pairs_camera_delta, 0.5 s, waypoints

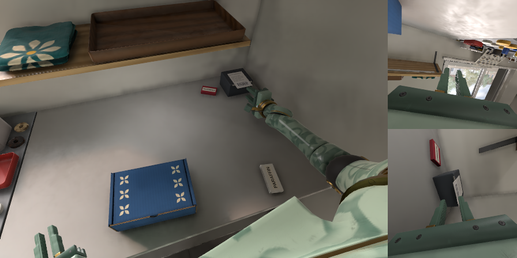R 244 -158 827, -28 -58 77, -6 -79 -61, 30. L -338 245 432, -61 -55 57, -79 49 -38, 16. Base. Camera 622, 0 -63 -78

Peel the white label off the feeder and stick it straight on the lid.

R: position x=-12 y=-39 z=+31 rotation rx=+0.0 ry=-0.3 rz=-0.4 | L: rotation rx=+0.0 ry=+0.1 rz=+0.1 | base forward=+0 left=+0 turn_left=+0.0
